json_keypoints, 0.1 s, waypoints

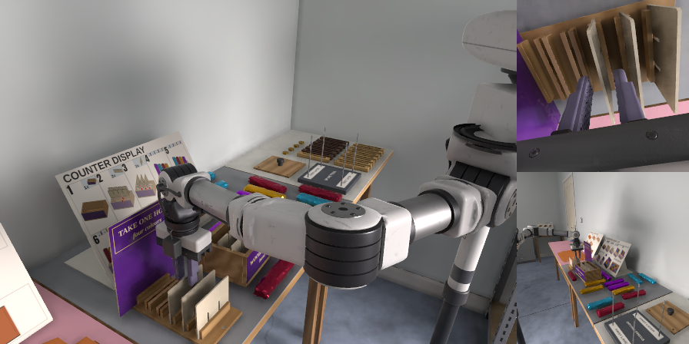R 783 -44 100, -1 0 -100, -86 51 1, 25. Base. Camera 641 597 633, -1 -91 -40, -100 -1 3
{"arm": {"points": [783.7, -43.9, 219.9, 802.2, -55.1, 99.7, 763.5, -32.3, 100.0]}, "base": [0.0, 0.0, 0.000]}

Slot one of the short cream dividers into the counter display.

{"arm": {"points": [782.8, -43.9, 213.2, 801.9, -55.0, 93.1, 763.2, -32.2, 93.3]}, "base": [0.1, 0.3, 0.000]}
